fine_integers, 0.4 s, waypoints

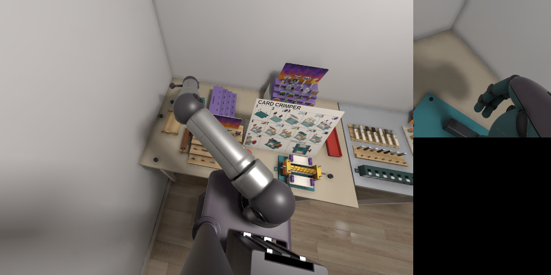R 661 401 84, 0 -1 -100, 97 23 0, 27, tips 15 26 124, 23 68 125, 6 68 125, -10 40 66, -21 39 59. Base. Camera 3 169 881, 42 8 -90, 19 -98 0
66130,40065,8363,19420,24631,-64,2718,1483,2583,12430,2336,6814,12514,639,6788,12493,-973,4047,6595,-2094,3940,5945,0,0,0

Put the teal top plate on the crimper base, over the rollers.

66011,39902,2554,19414,24631,-56,2691,1496,2574,12432,2332,6808,12515,636,6793,12490,-976,4044,6552,-2069,3936,5940,4,-14,0
